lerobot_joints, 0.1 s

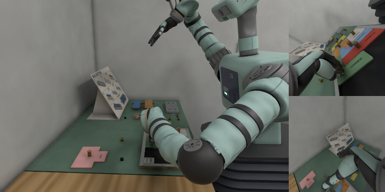R joints 152 75 -87 124 -114 115 -53, 405 -128 451, 52 50 -70, 39 -86 -33, 81, tips 13 -10 103, 18 89 104, 3 90 105. L joints 59 48 -62 115 87 -47 -4, 411 2 32, 5 -22 -97, -9 97 -23, 7, tips 12 -29 104, 20 -47 105, 5 -48 105. Torso joints 203. Base. Camera 396 784 433, 6 -97 -25, -100 -6 0
{"right_j1.pos": 151.8, "right_j2.pos": 75.3, "right_j3.pos": -86.6, "right_j4.pos": 124.1, "right_j5.pos": -114.1, "right_j6.pos": 114.8, "right_j7.pos": -53.4, "right_grip.pos": 100, "right_thumb_x.pos": 12.6, "right_thumb_y.pos": -10.4, "right_thumb_z.pos": 103.3, "right_index_x.pos": 17.8, "right_index_y.pos": 89.0, "right_index_z.pos": 104.3, "right_middle_x.pos": 3.4, "right_middle_y.pos": 89.6, "right_middle_z.pos": 105.3, "left_j1.pos": 58.9, "left_j2.pos": 48.3, "left_j3.pos": -62.5, "left_j4.pos": 114.6, "left_j5.pos": 87.2, "left_j6.pos": -47.4, "left_j7.pos": -3.5, "left_grip.pos": 8, "left_thumb_x.pos": 12.3, "left_thumb_y.pos": -28.5, "left_thumb_z.pos": 104.1, "left_index_x.pos": 19.9, "left_index_y.pos": -47.4, "left_index_z.pos": 105.2, "left_middle_x.pos": 5.1, "left_middle_y.pos": -48.5, "left_middle_z.pos": 104.9, "t1.pos": 203.4, "forward.pos": 0.0, "left.pos": 0.0, "turn_left.pos": 0.0}

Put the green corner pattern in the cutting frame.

{"right_j1.pos": 151.8, "right_j2.pos": 75.3, "right_j3.pos": -86.6, "right_j4.pos": 124.1, "right_j5.pos": -114.1, "right_j6.pos": 114.8, "right_j7.pos": -53.4, "right_grip.pos": 100, "right_thumb_x.pos": 12.6, "right_thumb_y.pos": -10.3, "right_thumb_z.pos": 103.3, "right_index_x.pos": 17.8, "right_index_y.pos": 89.0, "right_index_z.pos": 104.3, "right_middle_x.pos": 3.4, "right_middle_y.pos": 89.6, "right_middle_z.pos": 105.3, "left_j1.pos": 58.7, "left_j2.pos": 48.2, "left_j3.pos": -62.5, "left_j4.pos": 114.5, "left_j5.pos": 86.7, "left_j6.pos": -47.2, "left_j7.pos": -3.3, "left_grip.pos": 10, "left_thumb_x.pos": 12.3, "left_thumb_y.pos": -27.5, "left_thumb_z.pos": 104.1, "left_index_x.pos": 19.9, "left_index_y.pos": -48.3, "left_index_z.pos": 105.3, "left_middle_x.pos": 5.0, "left_middle_y.pos": -49.5, "left_middle_z.pos": 104.9, "t1.pos": 203.3, "forward.pos": 0.0, "left.pos": 0.1, "turn_left.pos": 0.0}
